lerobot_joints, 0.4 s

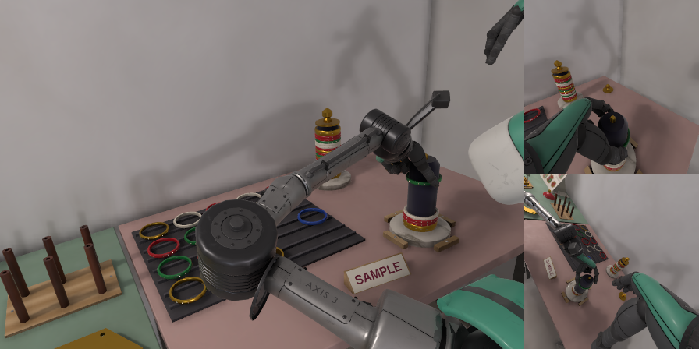R joints 158 51 -64 92 -68 111 -153, 420 -198 365, 0 -1 -100, 87 50 -1, 96, tips 15 -12 123, 21 106 124, 4 106 125, -13 107 122, -28 104 102. L joints 136 40 -87 114 91 -49 73, 519 -81 142, -15 -57 -81, -93 36 -7, 66, tips 18 -12 126, 24 -97 126, 3 -90 126, -10 -40 66, -21 -39 59. Torso joints 56. Base. Camera -43 504 507, 84 -35 -41, -41 -91 -9
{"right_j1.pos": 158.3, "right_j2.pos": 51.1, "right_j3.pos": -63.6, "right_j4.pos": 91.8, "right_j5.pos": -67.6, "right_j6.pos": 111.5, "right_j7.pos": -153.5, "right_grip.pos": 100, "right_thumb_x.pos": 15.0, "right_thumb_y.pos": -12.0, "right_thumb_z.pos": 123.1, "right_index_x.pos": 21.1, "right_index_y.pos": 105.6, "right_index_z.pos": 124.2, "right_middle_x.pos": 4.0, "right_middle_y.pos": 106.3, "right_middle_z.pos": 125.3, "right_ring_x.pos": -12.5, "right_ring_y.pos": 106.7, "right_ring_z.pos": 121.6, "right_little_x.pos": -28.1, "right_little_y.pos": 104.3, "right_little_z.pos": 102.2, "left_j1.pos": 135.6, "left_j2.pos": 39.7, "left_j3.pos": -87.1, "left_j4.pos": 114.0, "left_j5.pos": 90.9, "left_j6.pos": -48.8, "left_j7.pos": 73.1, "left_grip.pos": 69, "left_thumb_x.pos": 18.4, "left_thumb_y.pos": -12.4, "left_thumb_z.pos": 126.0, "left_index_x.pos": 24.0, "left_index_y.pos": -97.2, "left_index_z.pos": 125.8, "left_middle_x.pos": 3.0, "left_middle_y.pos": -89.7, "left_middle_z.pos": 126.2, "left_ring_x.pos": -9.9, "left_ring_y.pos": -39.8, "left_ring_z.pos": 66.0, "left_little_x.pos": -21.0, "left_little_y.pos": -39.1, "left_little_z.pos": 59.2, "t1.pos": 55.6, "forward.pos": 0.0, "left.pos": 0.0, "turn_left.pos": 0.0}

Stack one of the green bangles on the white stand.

{"right_j1.pos": 158.4, "right_j2.pos": 50.9, "right_j3.pos": -63.6, "right_j4.pos": 91.6, "right_j5.pos": -67.6, "right_j6.pos": 111.6, "right_j7.pos": -153.5, "right_grip.pos": 100, "right_thumb_x.pos": 14.9, "right_thumb_y.pos": -12.0, "right_thumb_z.pos": 123.1, "right_index_x.pos": 21.1, "right_index_y.pos": 105.6, "right_index_z.pos": 124.2, "right_middle_x.pos": 3.9, "right_middle_y.pos": 106.3, "right_middle_z.pos": 125.3, "right_ring_x.pos": -12.6, "right_ring_y.pos": 106.7, "right_ring_z.pos": 121.6, "right_little_x.pos": -28.2, "right_little_y.pos": 104.3, "right_little_z.pos": 102.2, "left_j1.pos": 131.1, "left_j2.pos": 41.1, "left_j3.pos": -92.1, "left_j4.pos": 118.4, "left_j5.pos": 81.0, "left_j6.pos": -43.4, "left_j7.pos": 77.8, "left_grip.pos": 53, "left_thumb_x.pos": 18.3, "left_thumb_y.pos": -19.0, "left_thumb_z.pos": 125.7, "left_index_x.pos": 24.0, "left_index_y.pos": -97.2, "left_index_z.pos": 125.8, "left_middle_x.pos": 3.6, "left_middle_y.pos": -84.7, "left_middle_z.pos": 125.9, "left_ring_x.pos": -10.2, "left_ring_y.pos": -40.5, "left_ring_z.pos": 66.1, "left_little_x.pos": -20.7, "left_little_y.pos": -39.1, "left_little_z.pos": 59.1, "t1.pos": 54.8, "forward.pos": 0.0, "left.pos": 0.0, "turn_left.pos": 0.0}
